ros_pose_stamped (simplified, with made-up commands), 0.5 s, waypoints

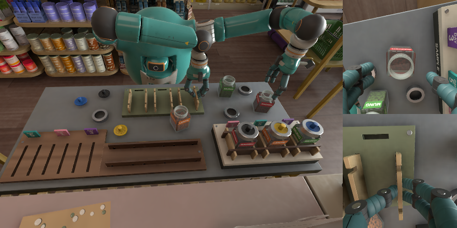R 377 147 59, 6 6 -100, 0 100 6, 0, tips 0 -9 144, 12 8 146, -12 8 146. L 426 438 128, 1 -1 -100, 97 -26 1, 82, tips 0 50 145, 12 -49 147, -12 -49 147. Base. Camera 916 -33 595, -63 9 -77, 10 99 4
right_pose: {position: {x: 0.3774, y: 0.1468, z: 0.0591}, orientation: {x: 0.001, y: 0.999, z: 0.031, w: 0.029}}
right_gripper: {position: 0.0000}
right_thumb: {thumb_x: 0.0000, thumb_y: -0.0092, thumb_z: 0.1442}
right_index: {index_x: 0.0115, index_y: 0.0082, index_z: 0.1456}
right_middle: {middle_x: -0.0115, middle_y: 0.0076, middle_z: 0.1463}
left_pose: {position: {x: 0.4257, y: 0.4375, z: 0.1283}, orientation: {x: 0.793, y: 0.609, z: 0.001, w: 0.006}}
left_gripper: {position: 0.0823}
left_thumb: {thumb_x: 0.0000, thumb_y: 0.0505, thumb_z: 0.1455}
left_index: {index_x: 0.0115, index_y: -0.0489, index_z: 0.1470}
left_middle: {middle_x: -0.0115, middle_y: -0.0489, middle_z: 0.1470}
base: {forward: 0.0000, left: 0.0000, turn_left: 0.000}

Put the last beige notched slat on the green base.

right_pose: {position: {x: 0.3807, y: 0.1472, z: 0.0494}, orientation: {x: 0.001, y: 1.000, z: 0.031, w: 0.007}}
right_gripper: {position: 0.0004}
right_thumb: {thumb_x: 0.0000, thumb_y: 0.0192, thumb_z: 0.1260}
right_index: {index_x: 0.0115, index_y: -0.0135, index_z: 0.1343}
right_middle: {middle_x: -0.0115, middle_y: -0.0161, middle_z: 0.1326}
left_pose: {position: {x: 0.4257, y: 0.4377, z: 0.1282}, orientation: {x: 0.793, y: 0.609, z: 0.001, w: 0.006}}
left_gripper: {position: 0.0827}
left_index: {index_x: 0.0115, index_y: -0.0493, index_z: 0.1470}
left_middle: {middle_x: -0.0115, middle_y: -0.0493, middle_z: 0.1470}
base: {forward: -0.0002, left: -0.0002, turn_left: 0.000}
